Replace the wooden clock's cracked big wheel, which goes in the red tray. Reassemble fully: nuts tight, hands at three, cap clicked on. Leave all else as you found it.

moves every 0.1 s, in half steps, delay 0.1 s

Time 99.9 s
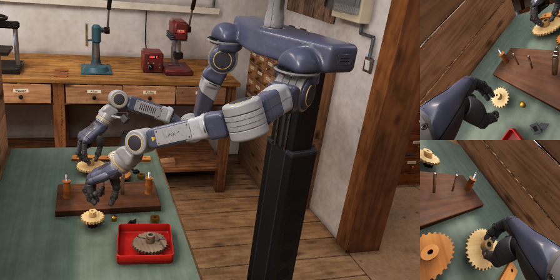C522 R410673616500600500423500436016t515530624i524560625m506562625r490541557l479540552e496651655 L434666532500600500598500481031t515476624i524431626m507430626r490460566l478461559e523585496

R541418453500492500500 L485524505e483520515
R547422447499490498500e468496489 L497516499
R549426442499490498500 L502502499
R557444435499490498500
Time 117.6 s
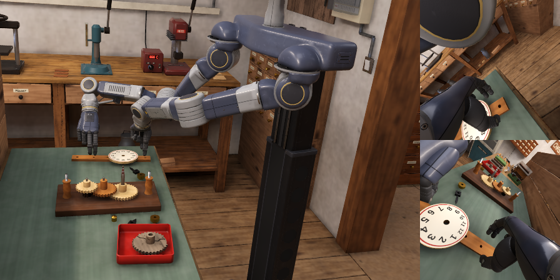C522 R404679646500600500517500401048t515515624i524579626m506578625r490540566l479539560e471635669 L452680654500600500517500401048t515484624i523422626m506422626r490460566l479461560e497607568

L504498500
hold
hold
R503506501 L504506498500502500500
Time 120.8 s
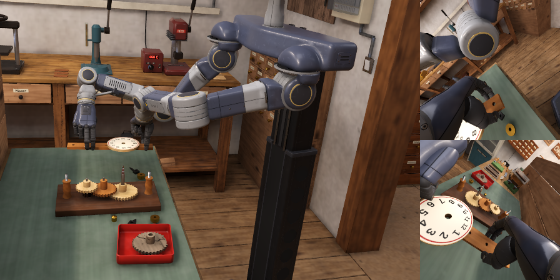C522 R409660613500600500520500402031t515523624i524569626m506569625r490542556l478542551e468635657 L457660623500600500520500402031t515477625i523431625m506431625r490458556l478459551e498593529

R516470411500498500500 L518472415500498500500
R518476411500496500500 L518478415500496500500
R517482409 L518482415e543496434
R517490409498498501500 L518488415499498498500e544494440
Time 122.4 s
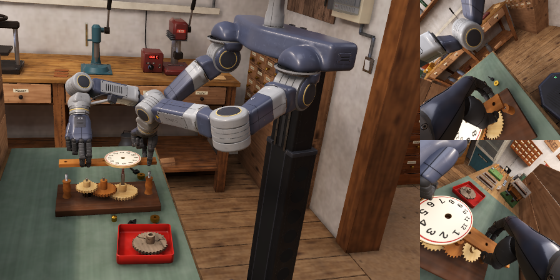C522 R417654567500600500525500403031t515523624i524569626m506569625r490542556l478542551e464628636 L464654580500600500525500403031t515477625i523431625m506431625r490458556l478459551e521592499

R503518501 L503518505
R503528501 L502528504
R503532501 L503534501
R503530501 L503532501e498514505
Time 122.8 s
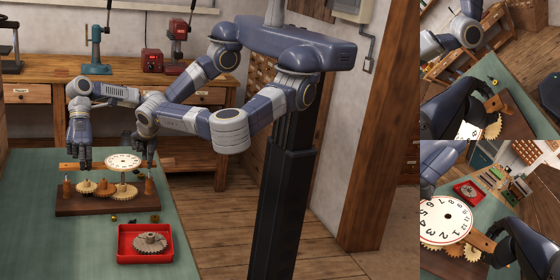C522 R417659567500600500525500403031t515523624i524569626m506569625r490542556l478542551e465630636 L464659580500600500524500403031t515477625i523431625m506431625r490458556l478459551e521596500

R503526501 L503526501
R503522501 L503522501
R503522501 L504522503
R503520501 L503520501
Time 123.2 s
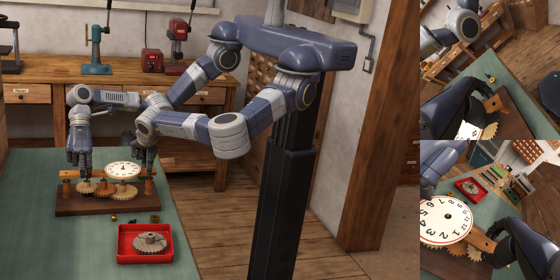C522 R417665567500600500525500403031t515523624i524569626m506569625r490542556l478542551e466631637 L464665580500600500525500403031t515477625i523431625m506431625r490458556l478459551e520598500

R503516501t500511498i499493499m500495499 L503518501t501489498i500505499m500505499
R503508501501502502500t500504500i500498500m500498500 L503510501t500496500i500502500m500502500
Rt500499500i500501500m500501500 L503502501500502500500t500501500i500499500m500499500
R501498502500502500500t500498500i500502500m500502500 Lt500502500i500498500m500498500
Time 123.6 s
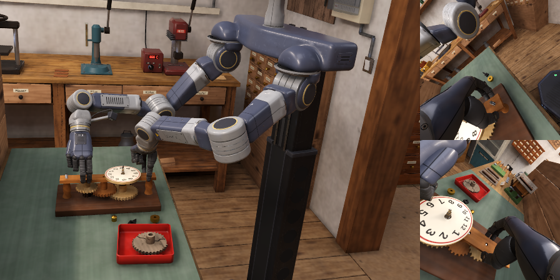C522 R417668567500600500524500403033t515521625i524569626m506569625r490542556l478542551e467632637 L464668580500600500524500403033t515478625i524430626m506430626r490458556l478459551e521600501

R501496502t500497500i500504500m500504500 L503498501t500503500i500497500m500497500
R501484502t500496500i500504500m500504500 L503486501t500504500i500496500m500496500
R503470501t500500499m500501500r500498503l500500502 L503470501t500501500i500498500m500499500r500501502l500501502
R503458501t500501500i500501500r500498506l501498505 L502458499r500501504l501503503e497476495
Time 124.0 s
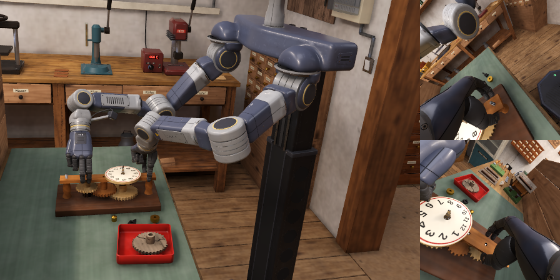C522 R417666567500600500524500403041t515518625i524573626m506574625r490542556l478542551e466631637 L464666580500600500524500403040t515481625i524426626m506426626r490458556l478459551e521599500

R508456507500504500500t500502500r500500505l501496505e490492507 L504456494500496500500t500498500l501502505e502470490
R529472535500518500500i500499499m500501500r500500503l501498505 L510470470500476500500r500501506l500500504e527474473
R553490565500532500500m500501500r500500502l500500503 L520488445500454500500l500500503e557472453
R566498579500540500500r500500502l500500502 L527498433500444500500m500499500r500501505e569466450
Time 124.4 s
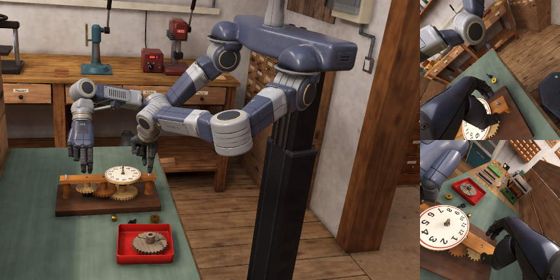C522 R420659572500600500515500401038t515520625i524573625m506573625r490541562l479539557e471638643 L465659575500600500535500407038t515480625i524426626m506427626r490459562l478460557e527592494

R566498579500542500500r500500502l500500502 L526498431501442502500r500500502l500500502
R565500577500542500500r500500502 L523500430500440500500r500500502
R562500579502542499500r500500502 L523502430500440500500l501500502
R562502579501542497500 L520510434500444500500
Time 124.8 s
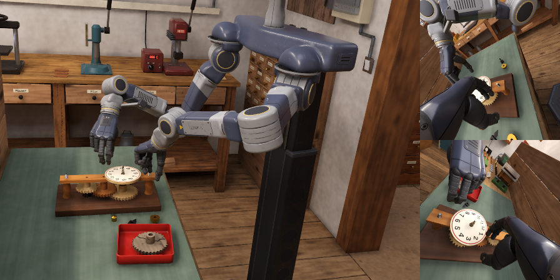C522 R434658589499600499484499401038t515520625i524573625m506574625r490541565l478539559e491651652 L470659560500600500572500431039t515480625i524426626m506426626r490460566l478461559e541585486

R562504579501542497500 L520528441500450500500
R561516577502540499500 L517550453499458498500
R556538571502534499500 L512572467499472498500
R546558560502530499500 L508576480498484501500e520564508
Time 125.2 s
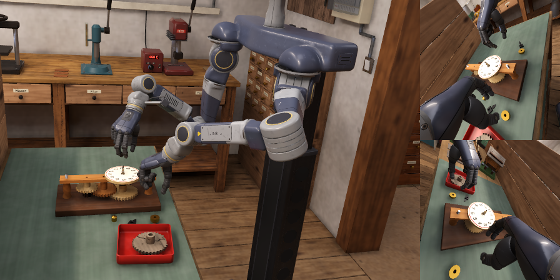C522 R447661606499600499455499411038t515520625i524573625m506574625r490541566l479539560e516656653 L474667548500600500591500459039t515480625i524426626m506426626r490460566l479461560e552595485

R535572547502524499500 L503558492498492501500
R525572532502516499500 L502534499
R513556518 L500516500
R506534508501502502500
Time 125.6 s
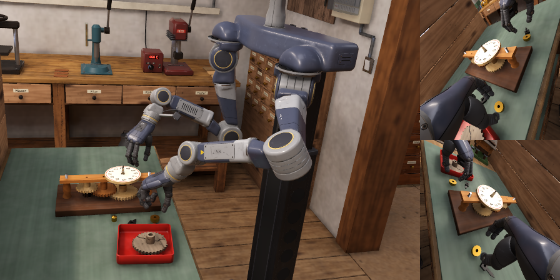C522 R454675614500600500441500419038t515520625i524573625m506574625r490541566l479539560e536655651 L475678546500600500593500464039t515480625i524426626m506426626r490460566l479461560e553601486

R502514504 L501498502
R501504502500500500500
hold
R503498501
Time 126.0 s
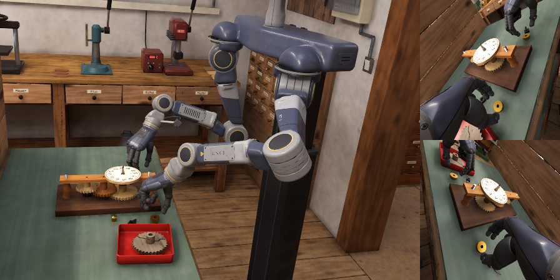C522 R454679615500600500441500419038t515520625i524573625m506574625r490541566l479539560e537654651 L474678546500600500593500464039t515480625i524426626m506426626r490460566l479461560e553601486

hold
hold
R501500502 L500500504
hold
hold
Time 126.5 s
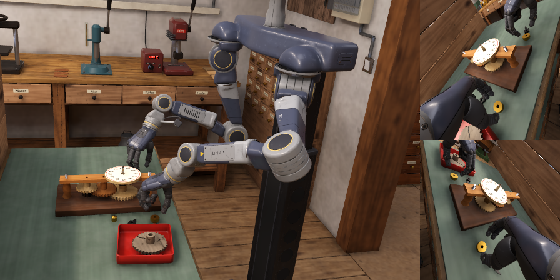C522 R454678615500600500441500419038t515520625i524573625m506574625r490541566l479539560e537654651 L474678546500600500593500464039t515480625i524426626m506426626r490460566l479461560e553602486

L501498502
hold
R502500504
R502506504 L501506502
R504514503 L502514499
R504522503 L502524499
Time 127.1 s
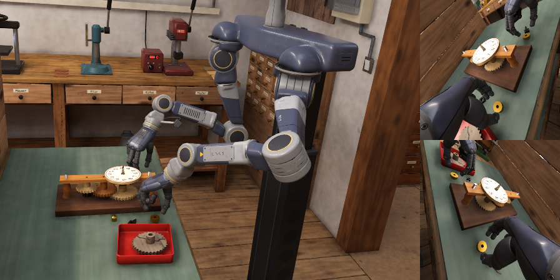C522 R454680615500600500441500419038t515520625i524573625m506574625r490541566l479539560e538654650 L474680546500600500593500464039t515480625i524426626m506426626r490460566l479461560e553603486

R503528501t500503500i500499500m500498500 L503528501t500496500i500503500m500503500
R503528501t500505500i500496500m500495500 L503528501t500493500i500506500m500506500
R503522501t500505500 L501522502i500506500
R501512502t500505500i500496500m500495500 L501512502t500494500i500506500m500506500
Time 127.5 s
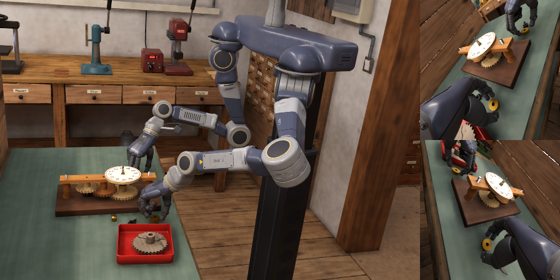C522 R455686615500600500441500419031t515524625i524570625m506570625r490541566l479539560e541653650 L474686546500600500593500464028t515474625i524431626m506431626r490460566l479461560e553607488

Rt500505500i500496500m500495500 Lt500494500i500506500m500506500
Rt500505500i500496500m500495500 Lt500494500i500506500m500506500
Rt500505500i500496500m500495500 Lt500495498i500502499m500502499
Rt500500499i500499501m501500500 Lt501489496i499504498m500504497r500500497l500500498
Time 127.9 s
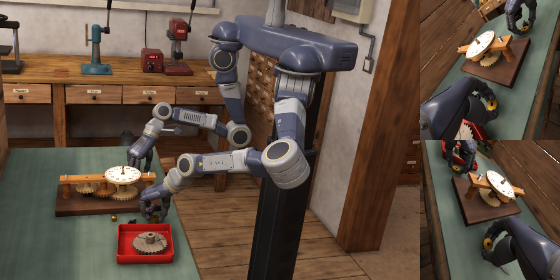C522 R455686615500600500441500419023t515528625i524566625m506565626r490541566l479539560e541653650 L474686546500600500593500464022t515472625i524435626m506435626r490460566l479461560e553607488

Rt500506499i499499500m500498499 Lt502484495i499506498m500506497
Rt501511497i499497499m500495498r500500498l500500498 Li499507498m500507497r500500497l501500497
Rt501516496i499494498m499493497r500500497l501500497 Lt501486496r500500497
R501488502t501514496 L502484504r500500497l501500497
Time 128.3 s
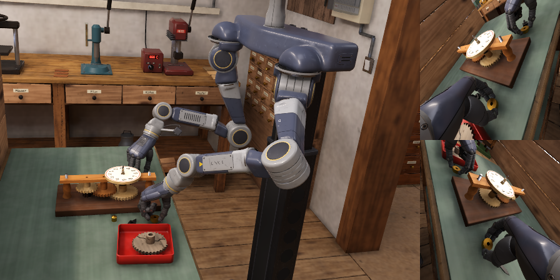C522 R455686615500600500441500419021t515530624i524566625m506565625r490541564l479539558e541653650 L474686546500600500593500464021t515470624i524435625m506434625r490460563l479461557e553607488

R501472502t501514496i499492498m500492497r500500497l501501497 L502466504r500500497
R496448496500496500500r500500497 L500440504500496500500
R487424488500494500500l500500498 L498416510500492500500r500500497l500500498e495460489
R479412481500490500500r500500497l500500498 L497400517500488500500e488456490
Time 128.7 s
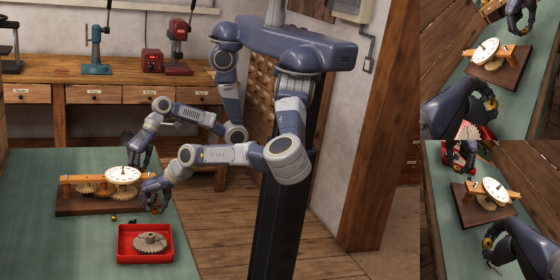C522 R453676614500600500443500418020t515530624i524566625m506564625r490541560l479540555e534655651 L474674547500600500594500467021t515470624i524435625m506434625r490460560l479461554e553601486

R474410475500486500500 L496398527500486500500e479462495
R465418466499484498500r500501497l500501498 L493418539500474500500r500499498l500499499e461490506
R453428456499480498500 L488442548500460500500
R442450446500472500500 L486466556500446500500
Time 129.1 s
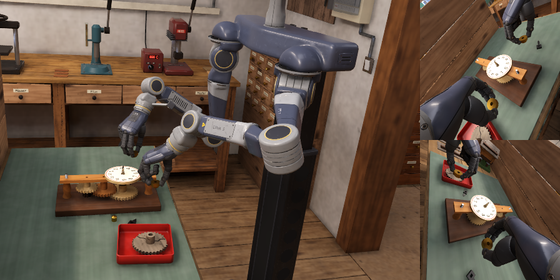C522 R445658606500600501454501411020t515530624i524566625m506564625r490541557l479541552e509655653 L472656554500600500599500486021t515470624i524435625m506434625r491460557l479460552e545599487

R435470438498466501500r499501499l500501498 L486482561500438500500r499499499l500499499
R433486433498464501500 L484492566500436500500e386540575
R430494432498464501500 L483498569500436500500e384530594
R430498432498464501500 L485500568500438500500r500498499l500499499e397530606
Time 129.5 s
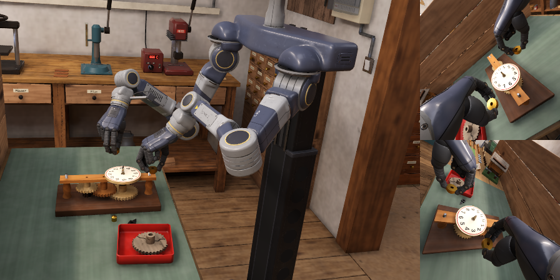C522 R430654592500600501479501402020t515530624i524566625m506564625r490542556l478542551e485647651 L468654568500600501595500532021t515470624i524435625m506434625r490459556l478459551e522608503

R430498432498464501500 L486500565500440500500e413526611
R431498429498464501500 L490498552498452501500
R431500429499466503500 L496498536497468499500
R435500434499468503500 L500500518500482500500
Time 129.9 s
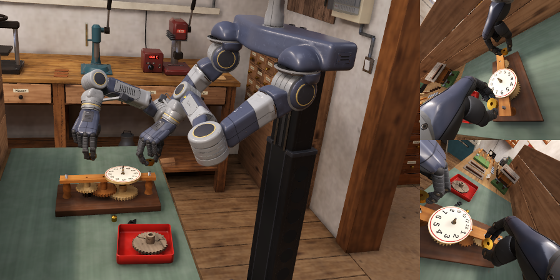C522 R415654577501600501505501400020t515530624i524566625m506564625r490542556l478542551e467633642 L465654580500600500577500563021t515470624i524435625m506434625r490457556l478458551e508612522

R441500440496470502500
R452500450496476502500
R466500463499482503500
R481500480499488503500
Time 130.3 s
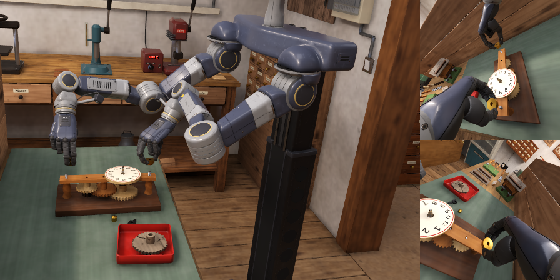C522 R404654566501600501524500403020t515530624i524566625m506564625r490542556l478542551e457616631 L465654580500600500575500566021t515470624i524435625m506434625r490457556l478458551e507613524

R495498494
hold
hold
R503500501
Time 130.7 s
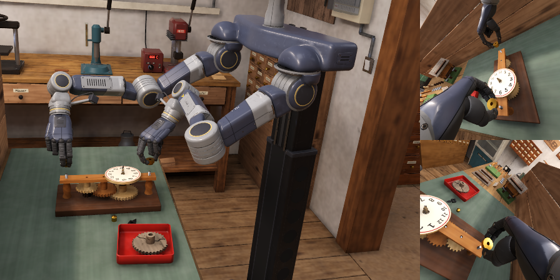C522 R403654565500600500526500403020t515530624i524566625m506564625r490542556l478542551e456613630 L465654580500600500575500566021t515470624i524435625m506434625r490457556l478458551e507613524

hold
L502498499
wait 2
L504498498
hold
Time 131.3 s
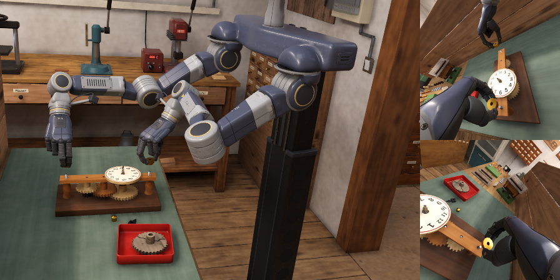C522 R402654565500600500526500403020t515530624i524566625m506564625r490542556l478542551e456614630 L465654580500600500575500566021t515470624i524435625m506434625r490457556l478458551e507613524

hold
hold
R503512501 L501512502
R503526501 L501526502
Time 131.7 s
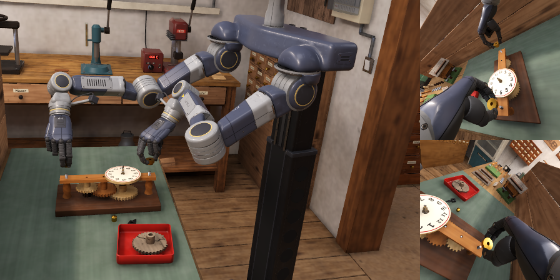C522 R402655565500600500526500403020t515530624i524566625m506564625r490542556l478542551e456614630 L465655580500600500575500566021t515470624i524435625m506434625r490457556l478458551e508613524

R503532501 L501532502
R503530501 L501530502
R504524500 L503526501
R504518500500506500500 L504522500500506500500e504500494
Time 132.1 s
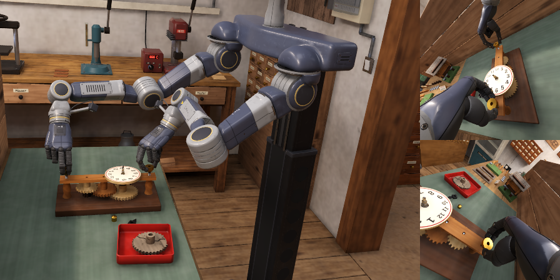C522 R402662565500600500526500403020t515530624i524566625m506564625r490542556l478542551e457615629 L465662580500600500575500566021t515470624i524435625m506434625r490457556l478458551e509616524

R503512501500530500500 L502510499500530500500e510486470
R503502501501558502500 L502500499500558500500e523476444
R504498500501582502500 L502498499500582500500
R503500501500598500500e560576517 L502498499500598500500e548454413
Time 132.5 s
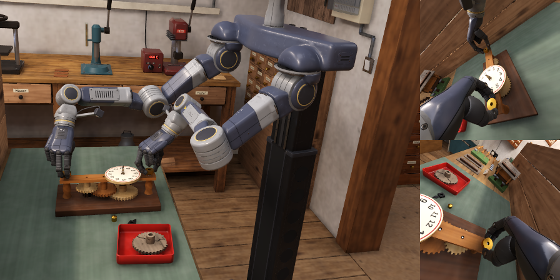C522 R402664565500600501487501401020t515530624i524566625m506564625r490542556l478542551e464627635 L465664580501600500595500532020t516471624i524436625m506435625r490457556l478458551e514612514

R504500503500606500500 L502498499500606500500
R503498501500608500500 L504500498500608500500e544428427
R503498501498594501500 L502498499503596501500
R503498501498576501500 L502498499502576499500t499487496
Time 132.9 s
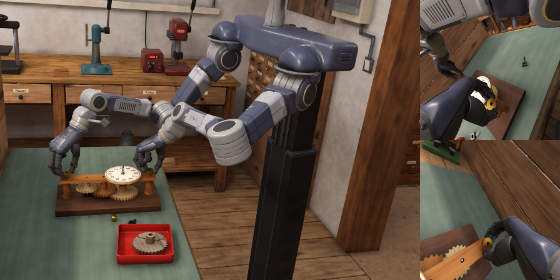C522 R403664565500600500423500437020t515530624i524565625m506564625r490542556l478542551e474638634 L465664580500600499591499457020t516470624i524436625m506434625r490457556l478458551e522598499

R501498502500564500500 L502498499502562499500e496432488
R501498502503560501500 L502498499502558499500
R501498502503558501500 L500498500501558502500
R501498502500556500500 L500498500501556502500
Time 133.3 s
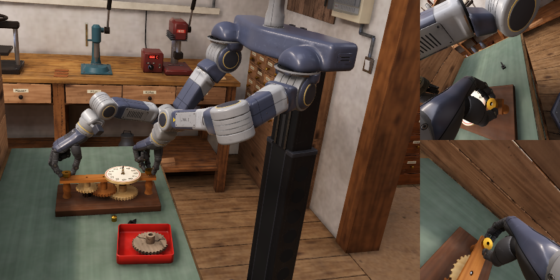C522 R403664565500600500402500478020t515530624i524565625m506564625r490542556l478542551e476638628 L465664580500600499563500422020t516470624i524435625m506434625r490457556l478458551e521586498

R501498502500556500500 L500498500500556500500e506554504
R501498502500556500500 L499498503500556500500t498488496e509582509
R501498502500558500500t502514496m499494498r500501499 L501498502502560499500e499576521
R501498502500564500500 L501498502502566499500
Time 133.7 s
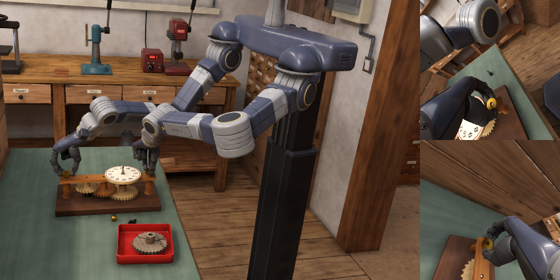C522 R403664564500600500402500520020t515529624i524565625m506564625r490542556l478542551e476633620 L465664580500600500525500403020t516470624i524435625m506434625r490457556l478458551e522599500

R503498501500556500500t501508498i499496499m500497499 L501498502500558500500t499493499i499504499m500504499
R503498501500534500500t500501500i500499500m501500500r500499501 L501498502500534500500t500499500i500501500m500501500
R501496502500498500500t500499500i500501500m501502500 L501498502499498498500t500501500i500499500m500499500
R501498502500458500500t500498500i500503500m500503500 L501498502499458498500t500502500i500497500m500497500e517488480
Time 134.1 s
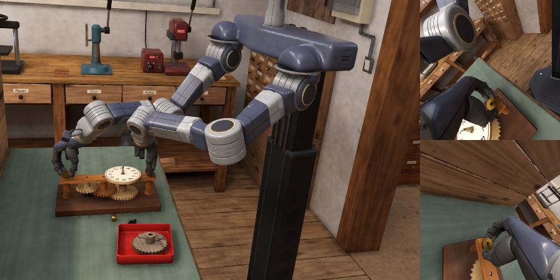C522 R403664564500600500410500543023t515527625i524566626m507565625r490542556l478542551e475628615 L465664580500600500501500400023t516472624i524435626m507433625r490457556l478458551e519602503

R503498501500434500500t500497500i500504500m500504500 L503498501500434500500t500503500i500496500m500496500
R504498503500428500500t500496500i500505500m500505500r500500502l500499501 L503498501498428501500t500504500i500496500m500496500
R503498501498430501500i500503500l501497503 L504500503498430501500m500498500
R501500502498430501500i500501500r500499506l500499504 L504500504500432500500r500501502l500501501e515502490
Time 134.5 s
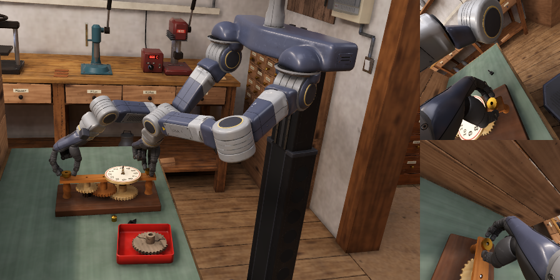C522 R403663564500600500400500493032t515524625i524571625m507570625r490542558l478540552e477636625 L465664580500600499550499413031t516475624i524430626m507429625r490457556l478458551e523596497

R502500504500428500500r500499504l500499503 L504500504502430499500t500501500r500502504l500502504e530564501
R502500504500426500500l500499505 L502500504502424499500t499501500l501503504e532600515
R501498502500424500500r500500502l501499504 L500498500500420500500t499501500r500501506l501501505
R501498502500414500500r500500502l501500504 L500498500498412501500
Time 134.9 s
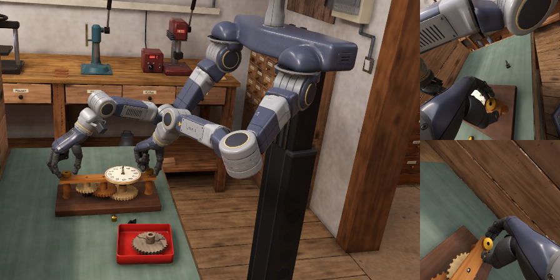C522 R403664564500600500419500442033t515523625i524571626m507571625r490541562l478539557e475638633 L466664580501600500588499452032t515476624i524429626m507429625r490459560l479461555e529612500

R499498503500400500500r500500502 L498498501498400501500r500500504l500500503
R500500504500394500500r500500502 L498500501498394501500l500501502
R499500503499394498500 L501500502498392501500r500500502l500500502e447544591
R501498502499402498500t500506500i500494500m500495500r500500502 L503500501497400499500t500495500i499506500m500505500e441520588
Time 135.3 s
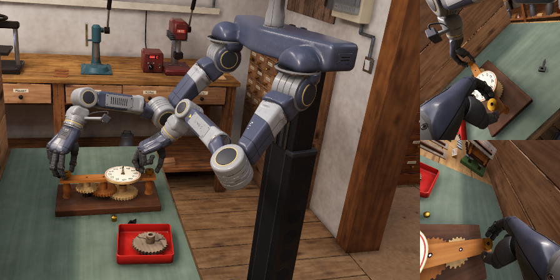C522 R402664565500600501481501402033t515523625i524571626m507571625r490541565l479539559e465629634 L465663580500600501596500526033t515477624i524429626m507429625r490459565l478461558e522625515

R503496501500416500500 L503500501497414499500
R506498499500440500500t500506500i500494500m500495500 L504502500497440499500t500495500i500506500m500505500r500500501
R506498499500470500500t500505500i499500500 L504502500497472499500t500501500i500506500m500506500
R507498501500490500500t501502499i499497499 L503500501497490499500i500501500m500506500
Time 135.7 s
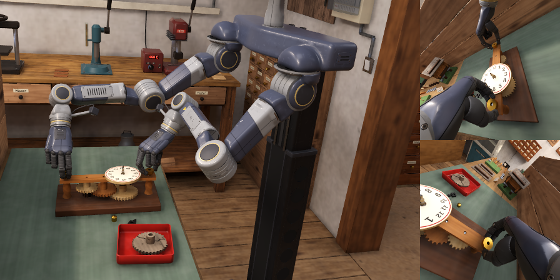C522 R402664565500600500526500403023t515528625i524567626m507566626r490541566l479539560e457615628 L465664580500600500575500566023t515473625i524436626m507434626r490459566l478461559e516627528

R505498502500496500500t501507498i499495499m500497499r500500498l500500499 L503500501500496500500t500496499i499502499m500501499
R504498503500512500500t501511497i499493498m500495498r500500497l500500497 L504500500500514500500t501489498i499504498m499503498r500500498l501500499e503492483
R504498503500540500500l501500497 L504500500500542500500t501485496i499507498m499506497r500500497l501500497
R504498503501566502500r500500497 L504498500500566500500t500490498i499506499m500505498e526480436
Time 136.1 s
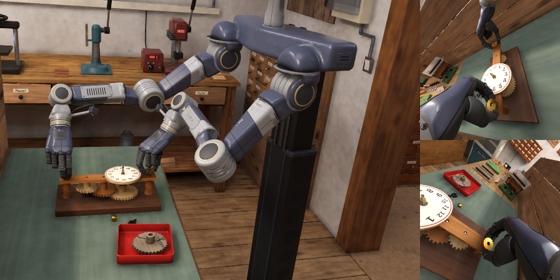C522 R402664565500600500515500401021t514529624i524566625m507566625r490541564l479539557e460620631 L465664580500600500583500556021t516472624i524436625m506435625r490459564l479461558e517626524

R504498500501590502500t502510497m499495498r500500497l501501498 L504498498500588500500t500490497i499506498r500500497l501500497
R504498500500604500500t503512497i499492499m499493498l500500498e565576510 L504498498500604500500t499488497i499507498m500506498r500500497e551458405
R504498500498608501500t503513496i499491498r500500497l500500498 L504498498500610500500t499487496l500500498
R502498499500606500500t503513496m500492497l500500498 L504500498500608500500i499508498r500500497l500500498e536430424
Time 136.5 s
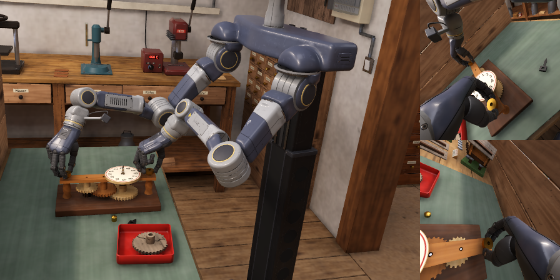C522 R403664565500600500445500416021t514530624i524566626m506565625r490540561l479540555e472636634 L465664580500600499599500487021t516471624i524436625m506435625r490460561l479460555e526618506

R502498499500596500500m500493497r500501497l500501498 L504500498502596499500l500500498
R502498499501582502500t502514496l500501498 L504498498502582499500
R503496501501574502500t502513497i499492498m500495498r500501498l500501498 L502498499500574500500m500507497r500499498l500499498
R503496501501574502500t502511497i499494498m500496499r500501498 L501500497500572500500
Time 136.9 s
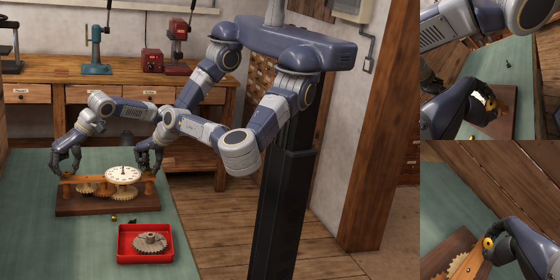C522 R403664565500600500406500466020t515529624i524565626m506564625r490541558l479541552e478639629 L465664580500600499571499430020t515471624i524436626m506435625r490459558l479460553e527604498

R502496499500574500500t501510498l500501499 L501498497502574499500
R502496499500574500500r499501499 L499498498502574499500t500488497r499499498l500499499
R502498499500572500500r499501499 L500498500501574502500
R502498499501572502500 L500498500501572502500
